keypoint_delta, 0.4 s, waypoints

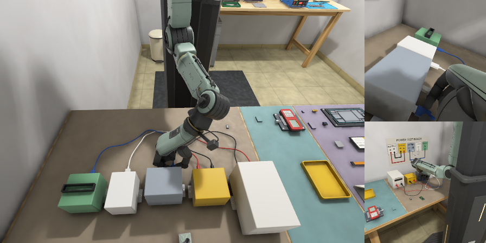R -19 537 247, 5 96 -27, -100 5 -1, 4, tips 21 39 129, 24 69 131, 8 54 77, -13 51 68. Base. Camera 564, 2 76 65, 100 -3 0

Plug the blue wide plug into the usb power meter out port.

R501499496494501500503500501t503520489i505480487m500500499r500500500 B500500500
